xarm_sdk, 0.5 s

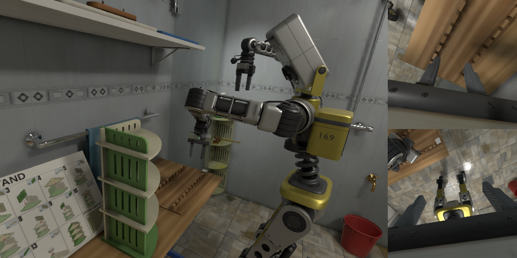R 348 -78 520, 0 0 -100, 0 -100 0, 110. L 469 104 161, 6 4 -100, 86 51 7, 46. Base. Camera -108 928 602, 57 -77 -28, -79 -61 8
right.set_servo_cartesian([347.9, -77.8, 520.5, 180.0, 0.0, 0.0])
right.set_gripper_position(850)
left.set_servo_cartesian([469.3, 104.3, 161.1, 176.0, -0.4, 120.8])
left.set_gripper_position(355)
base.move(0.0, 0.0, 0.0)

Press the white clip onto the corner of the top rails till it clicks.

right.set_servo_cartesian([348.2, -77.3, 520.6, 180.0, 0.0, 0.0])
left.set_servo_cartesian([481.8, -2.2, 71.4, 179.8, 18.4, 104.3])
